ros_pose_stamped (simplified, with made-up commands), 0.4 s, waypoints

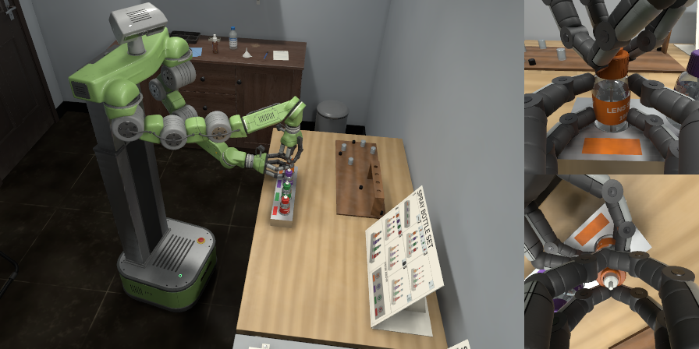R 620 131 115, 1 0 -100, 47 88 0, 0, tips 20 -5 142, 18 2 140, -18 6 143, -18 -7 144. L 609 126 70, 97 21 -9, 21 -98 0, 26, tips 19 20 146, 18 -22 145, -18 -22 146, -18 22 146. Base. Camera 950 -1288 1254, -23 73 -65, 95 32 2
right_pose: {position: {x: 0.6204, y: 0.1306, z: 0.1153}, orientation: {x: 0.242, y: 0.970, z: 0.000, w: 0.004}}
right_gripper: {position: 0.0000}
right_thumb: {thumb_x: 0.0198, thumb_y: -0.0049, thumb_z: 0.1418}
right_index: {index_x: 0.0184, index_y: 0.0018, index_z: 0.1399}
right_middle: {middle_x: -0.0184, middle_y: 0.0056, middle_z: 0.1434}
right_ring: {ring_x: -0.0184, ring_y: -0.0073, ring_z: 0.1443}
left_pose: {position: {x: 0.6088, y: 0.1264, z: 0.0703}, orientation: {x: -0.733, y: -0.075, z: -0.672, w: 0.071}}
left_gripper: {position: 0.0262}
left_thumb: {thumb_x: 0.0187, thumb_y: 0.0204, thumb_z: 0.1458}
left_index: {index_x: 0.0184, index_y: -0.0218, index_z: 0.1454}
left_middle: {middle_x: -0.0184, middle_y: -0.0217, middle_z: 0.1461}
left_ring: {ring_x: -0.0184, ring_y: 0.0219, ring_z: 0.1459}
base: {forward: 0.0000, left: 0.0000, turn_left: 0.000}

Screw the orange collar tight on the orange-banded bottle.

right_pose: {position: {x: 0.6193, y: 0.1306, z: 0.1148}, orientation: {x: 0.534, y: 0.845, z: 0.000, w: -0.001}}
right_thumb: {thumb_x: 0.0185, thumb_y: 0.0151, thumb_z: 0.1298}
right_index: {index_x: 0.0184, index_y: -0.0255, index_z: 0.1230}
right_middle: {middle_x: -0.0184, middle_y: -0.0275, middle_z: 0.1201}
right_ring: {ring_x: -0.0184, ring_y: 0.0293, ring_z: 0.1190}
left_pose: {position: {x: 0.6099, y: 0.1262, z: 0.0697}, orientation: {x: -0.734, y: -0.075, z: -0.671, w: 0.070}}
left_gripper: {position: 0.0086}
left_thumb: {thumb_x: 0.0185, thumb_y: 0.0073, thumb_z: 0.1405}
left_index: {index_x: 0.0184, index_y: 0.0037, index_z: 0.1350}
left_middle: {middle_x: -0.0184, middle_y: 0.0067, middle_z: 0.1334}
left_ring: {ring_x: -0.0184, ring_y: -0.0010, ring_z: 0.1370}
base: {forward: 0.0000, left: 0.0001, turn_left: 0.000}
